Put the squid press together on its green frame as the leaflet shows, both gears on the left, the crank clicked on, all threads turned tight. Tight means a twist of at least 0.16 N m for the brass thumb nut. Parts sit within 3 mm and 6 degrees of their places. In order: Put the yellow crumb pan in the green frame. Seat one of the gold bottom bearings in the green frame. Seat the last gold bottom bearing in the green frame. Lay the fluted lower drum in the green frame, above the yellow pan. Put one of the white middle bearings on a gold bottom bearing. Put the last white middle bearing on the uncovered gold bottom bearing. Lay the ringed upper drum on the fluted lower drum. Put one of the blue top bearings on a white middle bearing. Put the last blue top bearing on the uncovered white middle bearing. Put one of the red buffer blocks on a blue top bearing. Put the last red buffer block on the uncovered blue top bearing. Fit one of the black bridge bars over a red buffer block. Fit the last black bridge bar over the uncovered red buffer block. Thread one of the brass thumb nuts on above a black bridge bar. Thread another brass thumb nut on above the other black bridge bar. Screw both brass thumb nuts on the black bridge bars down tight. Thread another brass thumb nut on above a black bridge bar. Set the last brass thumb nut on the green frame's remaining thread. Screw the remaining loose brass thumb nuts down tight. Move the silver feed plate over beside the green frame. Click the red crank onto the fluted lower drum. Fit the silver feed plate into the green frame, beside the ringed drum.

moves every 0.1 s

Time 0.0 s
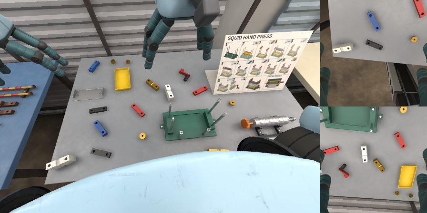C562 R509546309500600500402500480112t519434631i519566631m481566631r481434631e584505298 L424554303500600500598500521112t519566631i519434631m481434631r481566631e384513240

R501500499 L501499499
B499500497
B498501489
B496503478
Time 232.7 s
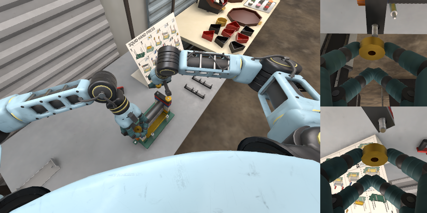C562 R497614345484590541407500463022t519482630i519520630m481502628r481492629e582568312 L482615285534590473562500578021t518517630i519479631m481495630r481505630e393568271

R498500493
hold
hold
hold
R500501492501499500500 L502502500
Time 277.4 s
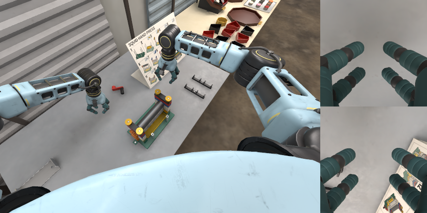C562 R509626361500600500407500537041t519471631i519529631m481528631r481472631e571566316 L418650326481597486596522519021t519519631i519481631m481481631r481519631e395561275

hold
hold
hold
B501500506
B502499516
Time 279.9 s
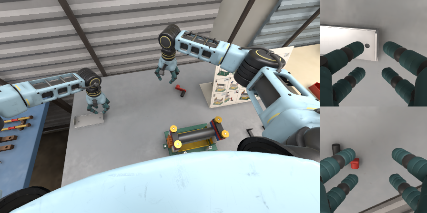C562 R509626362500600500407500537041t519471631i519529631m481528631r481472631e571566316 L418650326480597486596522519021t519519631i519481631m481481631r481519631e395561275

hold
R504504501500513500500 L499508498i500501500r500499500
R509509503500528500500 L498517497500499500500t500499500m500501500
R513514506500545500500 L497526496t500495499i500508498m500508498r500492498
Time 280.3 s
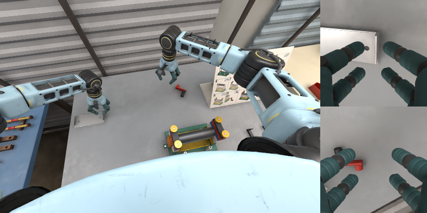C562 R511627362500600500415500553041t519471631i519529631m481528631r481472631e572567315 L418653326481597486596522520020t519518631i519482631m481482631r481518631e395562275

R515517507500557500500 L497529496t500497500i500503500m500503500r500497500
R516517508500564500500 L498528496t500491497i500514495m500513495r500487495
R515517507500567500500e501509497 L498523497t500496501i500503501m500502501r500498501
R515515507500568500500e501508497 L499515497t500496501i500503501m500502501r500498501
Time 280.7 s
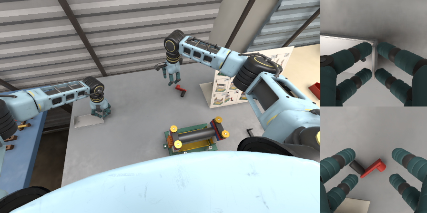C562 R516633365500600500470500595042t519471631i519529631m481528631r481472631e573571314 L416662325481597485595522520005t519511630i519490630m481490629r481510629e398567275

R514514506500569500500e501508497 Li500495502m500500502r500500502
R514514506500569500500e500509497 Lt500491496i500514494m500514495r500487495
R513515506500569500500e499509497 Lt500484492i500524488m500523488r500477488
R513515506501569499500 Lt500486493i500522490m500520490r500481490
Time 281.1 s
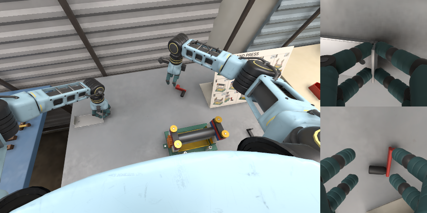C562 R520638368500600499545501589042t519471631i519529631m481528631r481472631e573573313 L416663325480597486595522520000t519508630i519493629m481492630r481507629e398568276

R513515506501569499500 Lt500489495i500516493m500517491r500484492
R513515506501569500500 Lt500490495i500514493m500515492r500486493
R513516506500569500500 Lt500491496i500513494m500514493r500487494
R513518506500569500500 Lm500513493r500488494
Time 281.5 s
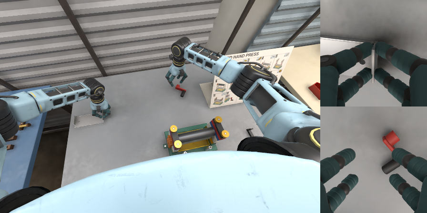C562 R524643370500600500595500532042t519471631i519529631m481528631r481472631e573577312 L416663325480597486595522520000t519508630i519493629m481492630r481507630e398568276

R513520506500568500500e494509497 Lt500492496i500512495m500513494
R512520505500560499500e493507498 Li500511495
R510518505501550499500 Lt500489495i500516493m500517491r500484492
R507512503501533500500 Lt500479487i500530480m500531478r500470479
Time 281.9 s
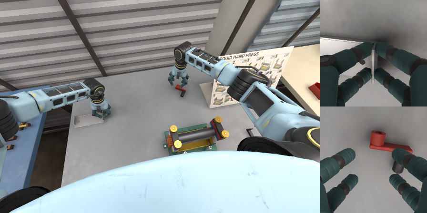C562 R528650372500600500595500468042t519471631i519529631m481528631r481472631e571580311 L416663325480597486595522520000t519508630i519493629m481492630r481507629e398568276

Lt500470478i500541464m500542462r500459463
Lt499470478i500541463m500542461r500459462
R500500499500502500500
Li500541463
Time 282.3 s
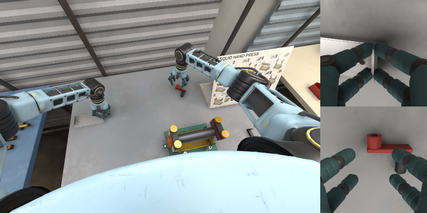C562 R528651372500600500591500458042t519471631i519529631m481528631r481472631e571581310 L416663325480597486595522520000t518507629i519493629m481493630r481506629e398568276

R500499499 Lt500471479m500542460r500460463
hold
hold
R501508499i500499500 L500490498
R501518499m500499500r500501500 L500479498
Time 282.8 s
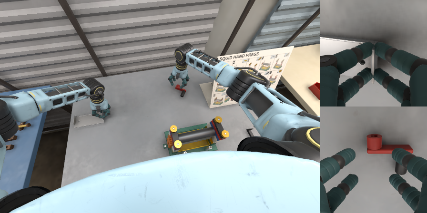C562 R529652372500600500591500458041t519471631i519529631m481528631r481472631e571581310 L416662325481597486595522520000t519507629i519494629m481493630r481506629e397567275

R501526498501500499500t500506499i500491498m500491498r500509498 L500469499
R501529498t500503500i500497500m500498500r500502500 L500467499
R501528498t500510498i500485497m500486497r500514497 L501475499
R501524498t500499501i500502501m500502501r500498501 L500485499
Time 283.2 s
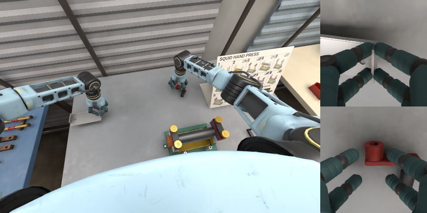C562 R529661372501600500591499458026t519478630i519520630m481521630r481479630e567583309 L416653325481597486596522520000t519507629i519494629m481493630r481506629e394563274

R501515498
hold
R501502498 L501498499
Rt500506500i500495500m500496500r500504500
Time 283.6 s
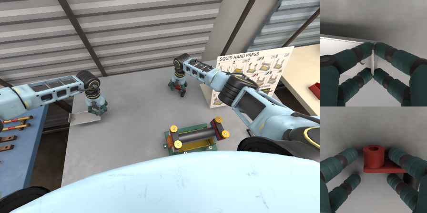C562 R529664372501600500591499458035t519474631i519526631m481525631r481475631e565585309 L416652325481597486596522520000t519507629i519494629m481493630r481506629e394562273

Rt500506500i500495500
Rt500506500i500495500r500505500
Rt500506500i500495500m500496500r500505500 Lt500471480i500541462m500542459
Rt500506500i500495500m500496500r500505500
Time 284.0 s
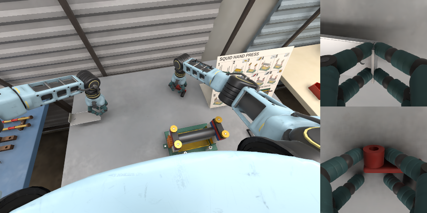C562 R529664372501600500591500458022t519482632i519520631m481520631r481480631e565585309 L417652325481597486596522520000t519507629i519494629m481493630r481506629e394562274

Rt500506500i500495500m500496500r500505500
Rt500500499i500500499m500496500r500505500
Ri500500499m500496500r500505500
Rm500496500r500505500
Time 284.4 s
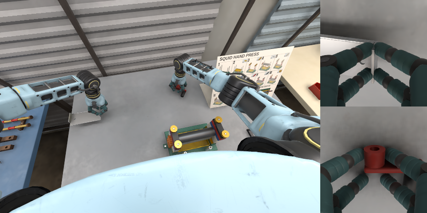C562 R529664372501600500591500458022t519482631i519520631m481516631r481486631e565585309 L417652325481597486596522520000t519507629i519494629m481493630r481506629e394562274

Rm500496500r500505500
Rm500496500r500505500 L500499499500499501500
Rm500496500r500505500
Rm500496500r500505500
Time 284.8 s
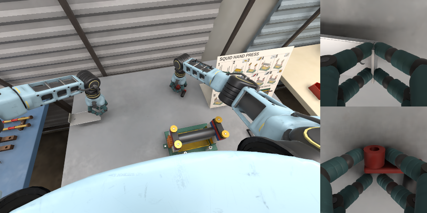C562 R529664372501600500591500458022t519482631i519520631m481511631r481492631e565585309 L416652325481597486595522521000t519507629i519494629m481493630r481506629e394562274

Rm500502500r500505500
Rt500506498i500490497m500491496r500509496
Rt500520491i500470485m500473483r500526482 Lt500472481
Rt500531482i500456469m500459466r500538465
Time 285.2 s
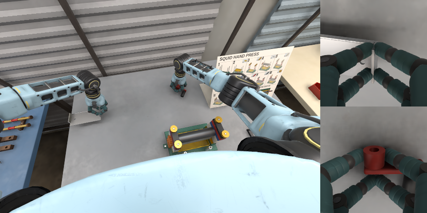C562 R529664372501600500591500458016t519485630i519517630m481508629r481497629e565585309 L416652325481597486595522521000t519507629i519494629m481493630r481506629e394562274

Rt500532479i500454464m500458462r500539460
Rt500530481i500455465r500538462
Rt500529482
Rt500520488i500468473m500458462r500539461
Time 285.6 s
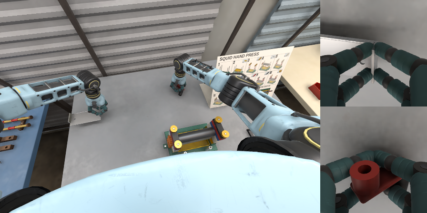C562 R529664372501600500591500458000t519496624i519505625m481507629r481498629e565585309 L416652325481597486595522521000t519507629i519494629m481493630r481506629e394562274

hold
Rt500492507i500506506m500500503r500498503
Rt500493506m500500502r500498502
Rt500495505i500504505m500498502
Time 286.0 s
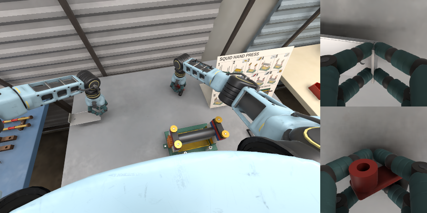C562 R529664372501600500591500458002t519490630i519508630m481508631r481495631e565585309 L416652325481597486595522521000t519507629i519494629m481493630r481506629e394562274

Rt500501502i500500502m500496500r500501500 Lm500542458
Rt500496501i500506501m500506500r500492500
Rt500483500i500517500m500519499r500479499
Rt500479500i500522500m500523499r500476499
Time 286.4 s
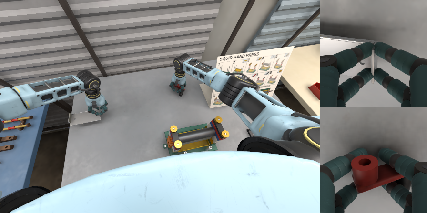C562 R529664372501600500591500458020t519481631i519517631m481517632r481484631e565585309 L416652325481597486595522521000t519507629i519494629m481493630r481506629e394562274

hold
Rt500492500
hold
hold
hold
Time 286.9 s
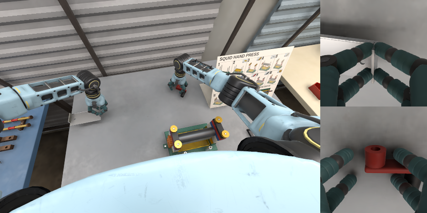C562 R529664372501600500591500458046t519469631i519531631m481530631r481469631e565585309 L416652325481597486595522521000t519507629i519494629m481493630r481506629e394562274

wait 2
R502498498500501500500t500503500i500496500m500496500r500503500
R503497497500501501500t500510498i500485497m500485497r500514497 Lt500473482m500542457
Rt500518495i500473492m500473492r500527493
Rt500527489i500462482m500462482r500538483
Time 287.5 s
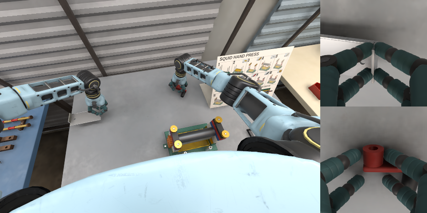C562 R530664372500600500591500458019t519481629i519516628m481514627r481485628e567585308 L416652325481597486595522521000t519507629i519494629m481493630r481506629e394562274

R501498498t500501501i500499501m500499501r500501501
Rt500494503i500511504m500517506r500484506
Ri500508504m500508507r500493507
Ri500505502r500498503
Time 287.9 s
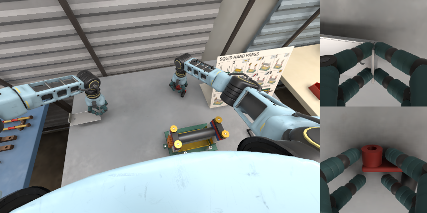C562 R530664372500600500591500458028t519477631i519521631m481518630r481482630e567585308 L416652325481597486595522521000t519507629i519494629m481493630r481506629e394562274

Rm500498501r500503501
Rm500496500r500505500
Rm500495500r500505500
Rr500505500
